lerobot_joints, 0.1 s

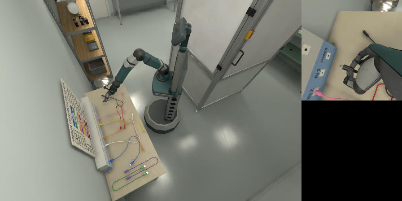R joints -31 38 105 2 111, 591 353 113, 25 81 -53, 48 -58 -66, 0, tips 19 37 106, 19 59 108, 7 45 63. Torso joints 621. Base. Camera 32 1003 1283, 8 -53 -84, -99 -16 1
{"j1.pos": -31.3, "j2.pos": 37.6, "j3.pos": 105.3, "j4.pos": 2.0, "j5.pos": 111.1, "grip.pos": 0, "thumb_x.pos": 19.3, "thumb_y.pos": 36.7, "thumb_z.pos": 106.0, "index_x.pos": 19.1, "index_y.pos": 58.6, "index_z.pos": 108.0, "middle_x.pos": 6.7, "middle_y.pos": 44.9, "middle_z.pos": 62.8, "t1.pos": 620.7, "forward.pos": 0.0, "left.pos": 0.0, "turn_left.pos": 0.0}

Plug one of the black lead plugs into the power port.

{"j1.pos": -30.4, "j2.pos": 45.0, "j3.pos": 93.4, "j4.pos": 12.4, "j5.pos": 111.3, "grip.pos": 0, "thumb_x.pos": 20.0, "thumb_y.pos": 46.5, "thumb_z.pos": 100.8, "index_x.pos": 20.3, "index_y.pos": 49.8, "index_z.pos": 103.6, "middle_x.pos": 6.7, "middle_y.pos": 45.0, "middle_z.pos": 62.7, "t1.pos": 620.7, "forward.pos": -0.3, "left.pos": 0.0, "turn_left.pos": 0.0}
